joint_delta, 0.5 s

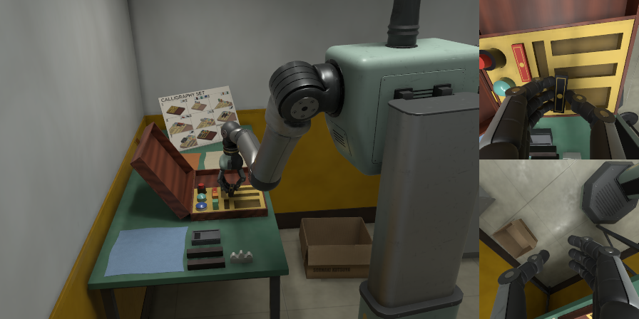R joints 86 47 -110 107 -68 -9 9, 470 -247 157, 0 0 -100, -77 64 0, 30, tips 0 -25 145, 23 23 147, 0 23 146, -23 23 146. L joints 26 5 -4 71 33 -98 40, 606 306 88, 0 5 -100, -33 -94 -4, 15, tips 0 18 145, 23 -15 147, 0 -15 146, -23 -14 147. Torso joints 889. Base. Camera -769 545 858, 89 -18 -42, -22 -98 -4

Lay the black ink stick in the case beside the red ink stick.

R500501500502500499501499t500500500i500500499m500500500r500499499 L623478564282483608555485t500486495i500507498m500505498r500509497 B500500500
